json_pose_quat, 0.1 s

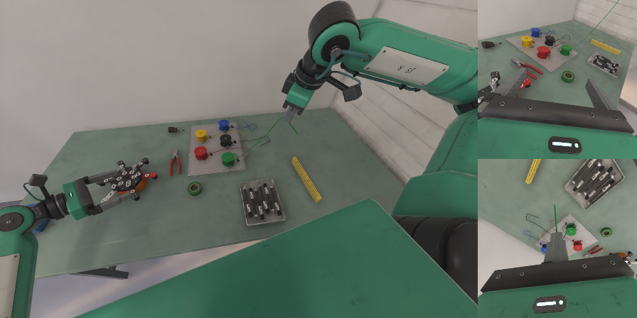R 443 -293 365, 25 -2 -97, -63 75 -18, 0. L 510 249 189, 39 -87 -30, -91 -41 1, 110. Base. Head -20 50. Camera 126 -26 642, 60 -22 -77, -34 -94 0
{"right": {"position": [0.443, -0.293, 0.365], "rotation": [0.117, -0.346, 0.929, -0.052], "gripper": 0.000}, "left": {"position": [0.510, 0.249, 0.189], "rotation": [0.325, 0.679, -0.435, 0.494], "gripper": 0.110}, "base": [0.000, 0.000, 0.000], "head": [-0.345, 0.874]}

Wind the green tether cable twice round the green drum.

{"right": {"position": [0.464, -0.360, 0.353], "rotation": [0.135, -0.268, 0.951, -0.081]}, "left": {"position": [0.510, 0.248, 0.189]}, "head": [-0.343, 0.875]}
